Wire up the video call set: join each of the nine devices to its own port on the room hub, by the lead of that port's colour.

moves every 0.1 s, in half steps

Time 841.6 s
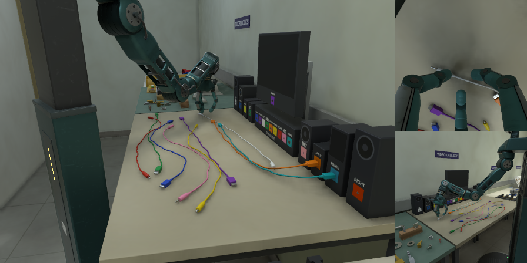C517 R509580590501600499539499408038t500473653i523514653m477514653e479544523

R478508522500490500500
R473508527500488500500
R477508525500490500500
R488506515500494500500
R496504504
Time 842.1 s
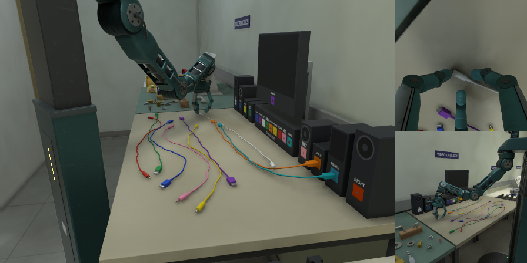C517 R503581595501600499547499412038t500473653i523514653m477514653e478543526

hold
hold
R500506500504500503500
R498512501
R498514501504500503500
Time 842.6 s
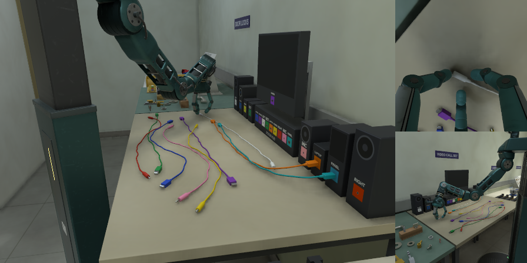C517 R503582595500600501547501412038t500473653i523514653m477514653e478543526

R498514501
R500512500
R500510500
hold
R500506500
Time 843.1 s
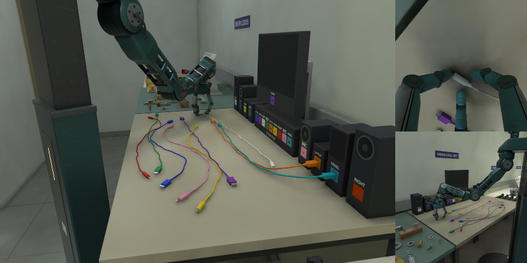C517 R503584595499600502547502412038t500473653i523514653m477514653e477544525

Rt500500499
hold
hold
hold
hold
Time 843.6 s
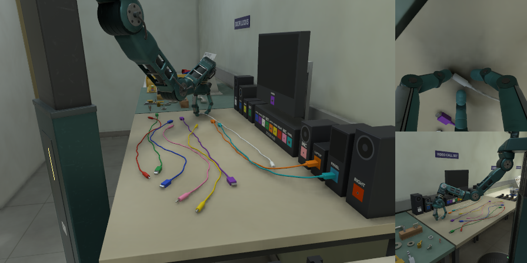C517 R503584595499600502547502412038t500473652i523514653m477514653e477544525

R500502500497500499500
R500502500496500497500
R500502500496500497500
Rt500500501
hold
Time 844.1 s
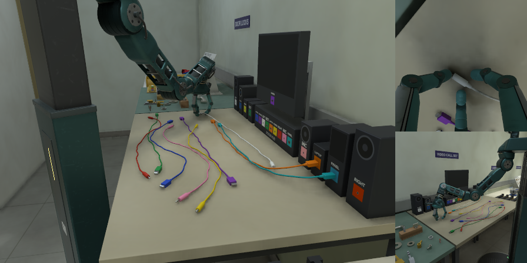C517 R503584595500600500547499412038t500473652i523514653m477514653e477543526

hold
hold
hold
hold
Ri494497501m506497501
hold
